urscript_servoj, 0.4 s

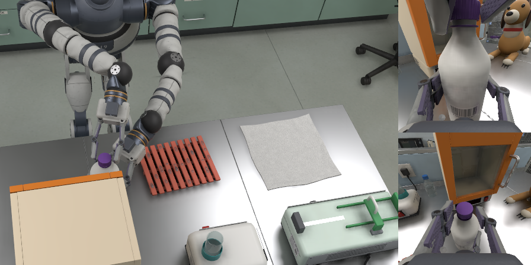R joints 142 -8 57 36 -102 -63 70, 719 -86 211, 84 -31 -44, -34 -94 0, 48. L joints 108 0 107 33 -68 -22 -40, 732 -91 100, 68 -70 -20, -72 -69 0, 79. Torso joints 378. Camera 1680 -243 1512, -59 25 -77, 25 96 12
servoj([2.4732, -0.1324, 0.9906, 0.6329, -1.7738, -1.0991, 1.2161]) # right
rq_move(152) # right
servoj([1.8776, -0.0054, 1.8707, 0.5830, -1.1901, -0.3827, -0.6913]) # left
rq_move(87) # left
set_torso([0.378])

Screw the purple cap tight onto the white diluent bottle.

servoj([2.5261, -0.0120, 0.9961, 0.8313, -1.7901, -1.0014, 1.2281]) # right
servoj([1.8829, -0.0116, 1.8659, 0.5731, -1.1914, -0.3900, -0.6848]) # left
rq_move(107) # left
